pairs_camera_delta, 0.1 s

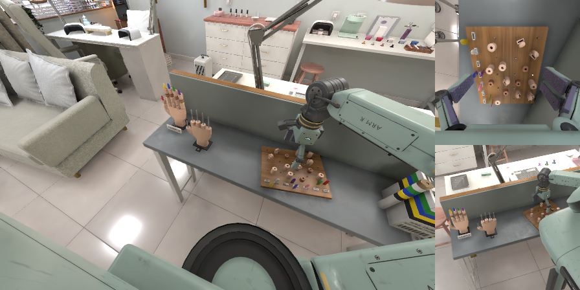R 275 29 582, 0 66 76, 20 -74 64, 119. Base. Camera 565, 0 -66 -75

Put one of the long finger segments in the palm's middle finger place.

position x=-7 y=+6 z=+1 rotation rx=+0.0 ry=+0.5 rz=+0.6 grip=-39
